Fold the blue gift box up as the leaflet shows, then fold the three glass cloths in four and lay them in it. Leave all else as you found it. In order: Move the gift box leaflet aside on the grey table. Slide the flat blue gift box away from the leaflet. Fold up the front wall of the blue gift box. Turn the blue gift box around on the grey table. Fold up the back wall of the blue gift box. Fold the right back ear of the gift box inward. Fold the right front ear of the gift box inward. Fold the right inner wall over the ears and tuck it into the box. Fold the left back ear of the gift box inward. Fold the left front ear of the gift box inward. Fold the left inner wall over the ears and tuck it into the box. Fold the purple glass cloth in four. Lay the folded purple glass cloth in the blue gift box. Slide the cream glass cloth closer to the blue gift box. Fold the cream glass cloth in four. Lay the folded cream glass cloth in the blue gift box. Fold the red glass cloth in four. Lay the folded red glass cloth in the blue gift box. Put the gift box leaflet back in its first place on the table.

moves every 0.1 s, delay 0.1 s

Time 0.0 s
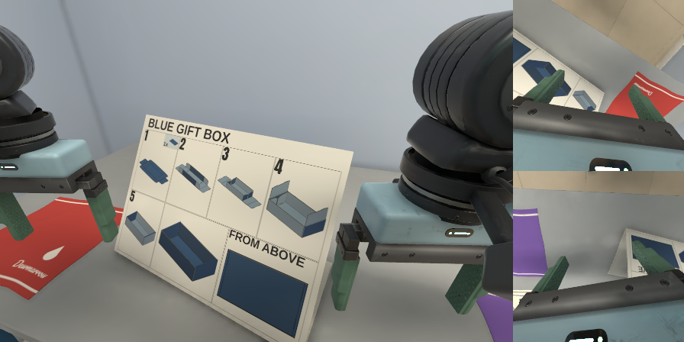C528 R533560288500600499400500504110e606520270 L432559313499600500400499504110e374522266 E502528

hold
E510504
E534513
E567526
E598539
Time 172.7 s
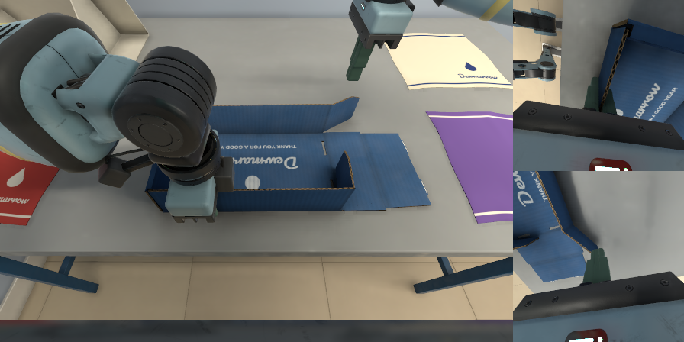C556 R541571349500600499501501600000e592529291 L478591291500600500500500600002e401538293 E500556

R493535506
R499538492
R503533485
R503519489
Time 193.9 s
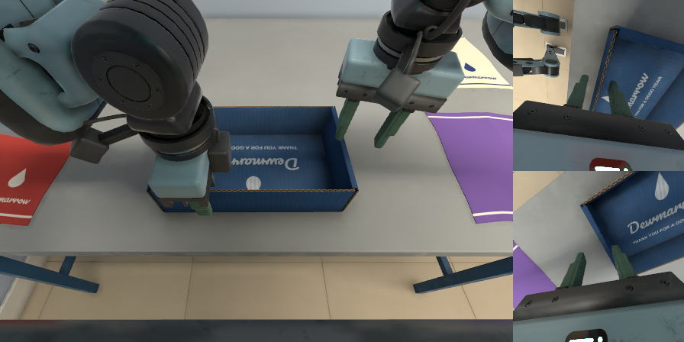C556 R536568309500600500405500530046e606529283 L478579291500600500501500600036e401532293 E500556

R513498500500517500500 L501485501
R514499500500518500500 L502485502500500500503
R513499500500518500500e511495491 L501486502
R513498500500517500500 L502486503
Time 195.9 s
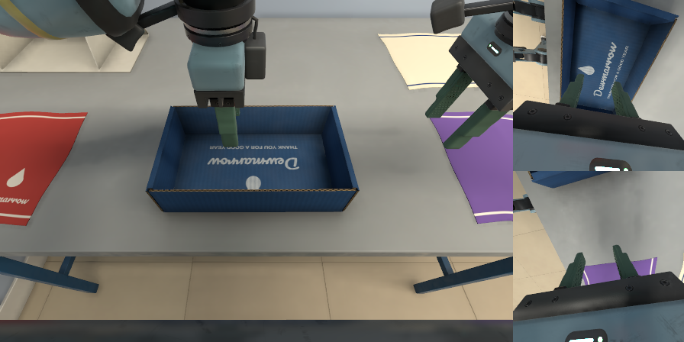C556 R563564309500600500500500600049e624527265 L488563311499600500501500600049e414523296 E500556

hold
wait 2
B500498500
B500495500
B501492500
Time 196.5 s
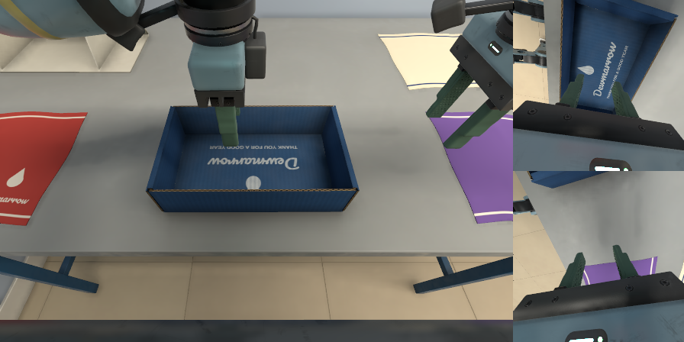C556 R563564309500600500500500600049e624527265 L488564311500600500500500600049e414523296 E500556

B501489500
B501485500
B502482500
B502479500
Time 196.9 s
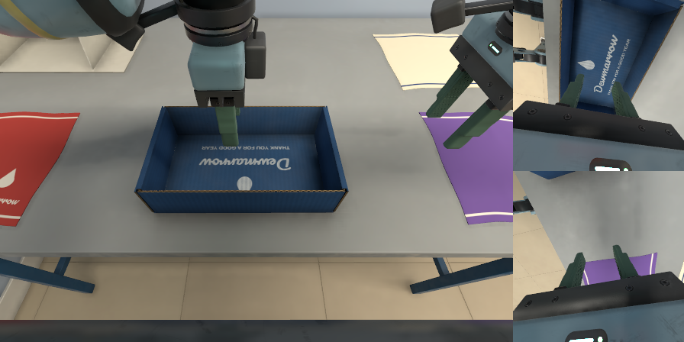C556 R563564309500600500500500600049e625527265 L488564311500600500500500600049e414523296 E500556

B502476500
B502474500
B502472500
B502470500
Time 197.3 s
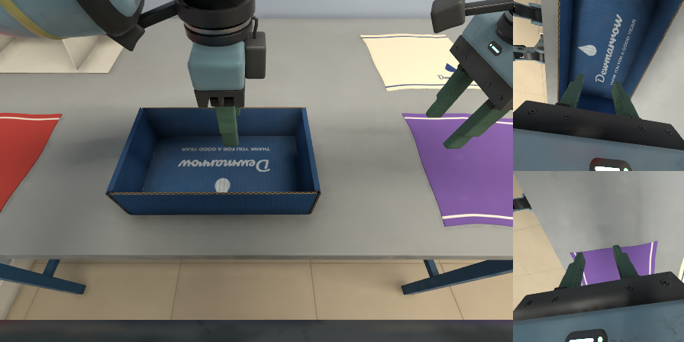C556 R563564309500600500500500600049e624527265 L488564311500600500500500600049e414523296 E500556

B503467500
B503465500
B503464500
B503464501
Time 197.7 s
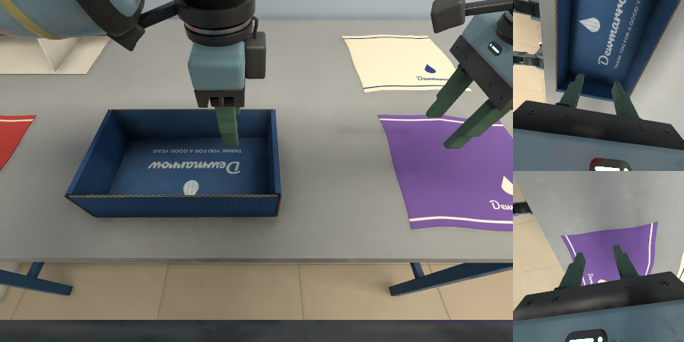C556 R563564309500600500500500600049e624527265 L488564311500600500500500600049e414523296 E500556

B503463501
B503462500
B503461500
B503461500
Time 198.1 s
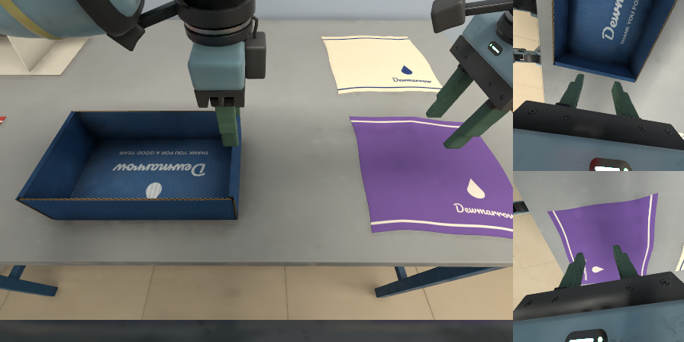C556 R563564309500600500500500600049e624527265 L488564311500600500500500600049e414523296 E500556

B503462500
B503463500
B503464500
B503464500
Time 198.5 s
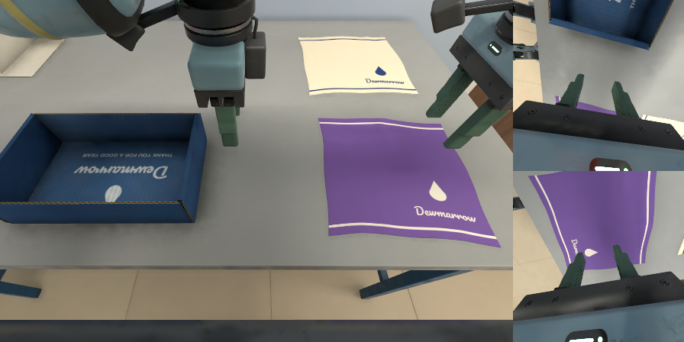C556 R563564309500600500500500600049e624527265 L488564311499600500500500600049e414523296 E500556

B503465500
B503468500
B503470500
B502472500
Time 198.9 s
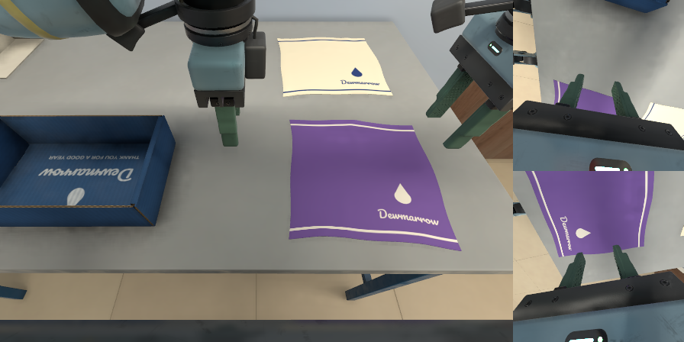C556 R563564309500600500500500600049e624527265 L488563311499600500500500600049e413523296 E500556

B502474500
B502477500
B502480500
B501483500
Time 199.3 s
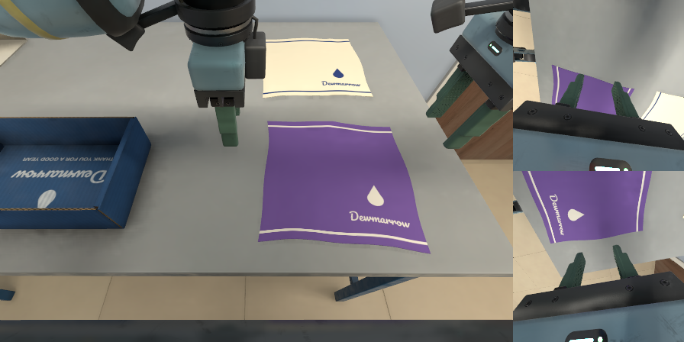C556 R563564309500600500500500600049e624527265 L488563311499600500500500600049e413523296 E500556

B501486500
B501489501
B501492501
B500496500
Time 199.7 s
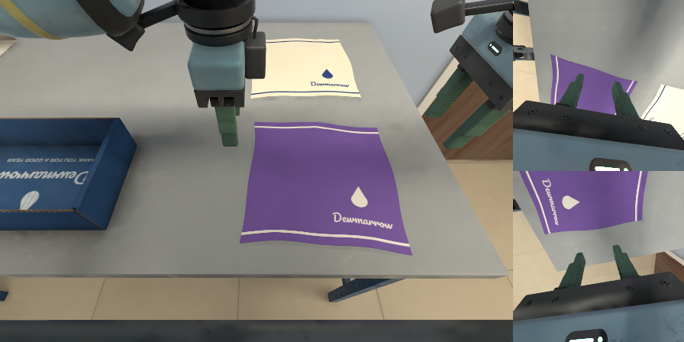C556 R563564309500600500500500600049e624527265 L488563311499600500500500600049e413523296 E500556

hold
hold
hold
hold
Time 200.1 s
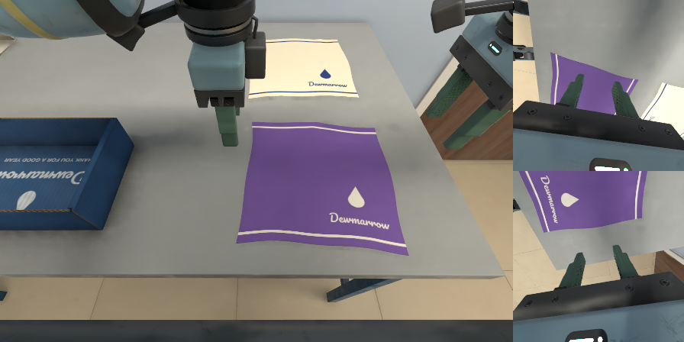C556 R563564309500600500500500600049e624527265 L488563311499600500500500600049e414523296 E500556

hold
hold
hold
E489500
E471500
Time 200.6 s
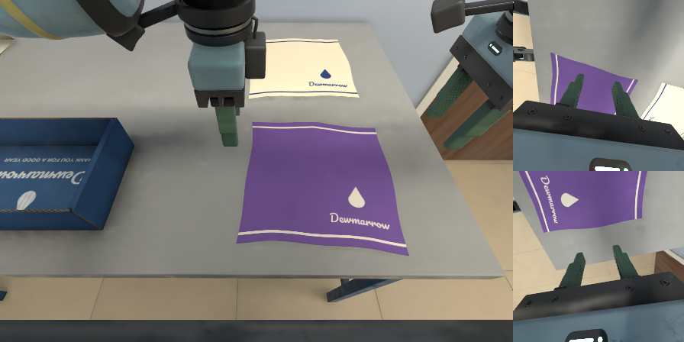C556 R563564309500600500500500600049e624527265 L488564311499600500500500600049e414523296 E500556

E458500
E462500
hold
hold
